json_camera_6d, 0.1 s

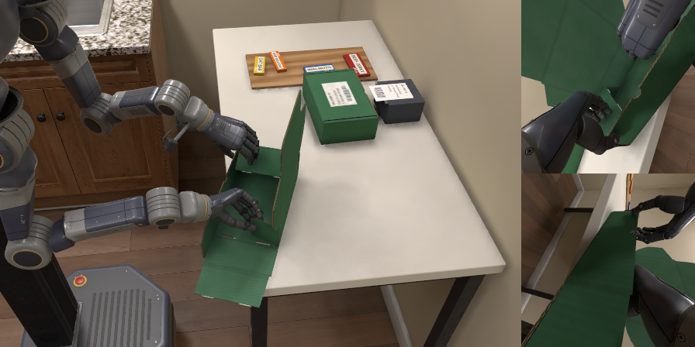R -19 122 1199, 75 61 27, 33 -69 64, 0, tips 10 40 124, 21 52 126, 4 52 124, -13 50 121, -28 49 109. L -53 -43 1310, 28 46 84, -88 -21 42, 39, tips 15 -22 124, 21 -77 126, 4 -75 125, -12 -73 122, -28 -75 110. Base. Camera 973, 0 -71 -71
{"right": {"position": [-0.019, 0.122, 1.199], "rotation": [-0.574, 0.389, 0.720, 0.334, -0.692, 0.640], "gripper": 0.000, "thumb": [0.010, 0.040, 0.124], "index": [0.021, 0.052, 0.126], "middle": [0.004, 0.052, 0.124], "ring": [-0.013, 0.050, 0.121], "little": [-0.028, 0.049, 0.109]}, "left": {"position": [-0.053, -0.043, 1.310], "rotation": [-0.369, 0.862, -0.347, -0.885, -0.212, 0.416], "gripper": 0.039, "thumb": [0.015, -0.022, 0.124], "index": [0.021, -0.077, 0.126], "middle": [0.004, -0.075, 0.125], "ring": [-0.012, -0.073, 0.122], "little": [-0.028, -0.075, 0.110]}, "base": [0.000, 0.000, 0.000]}

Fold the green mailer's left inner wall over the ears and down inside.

{"right": {"position": [-0.020, 0.127, 1.204], "rotation": [-0.582, 0.386, 0.716, 0.331, -0.691, 0.642], "gripper": 0.000, "thumb": [0.016, 0.069, 0.110], "index": [0.019, 0.030, 0.114], "middle": [0.004, 0.047, 0.122], "ring": [-0.012, 0.046, 0.119], "little": [-0.028, 0.049, 0.109]}, "left": {"position": [-0.056, -0.043, 1.314], "rotation": [-0.395, 0.848, -0.354, -0.877, -0.233, 0.420], "gripper": 0.072, "thumb": [0.015, -0.001, 0.125], "index": [0.021, -0.093, 0.126], "middle": [0.004, -0.088, 0.126], "ring": [-0.012, -0.090, 0.122], "little": [-0.027, -0.093, 0.108]}, "base": [0.000, 0.000, 0.000]}
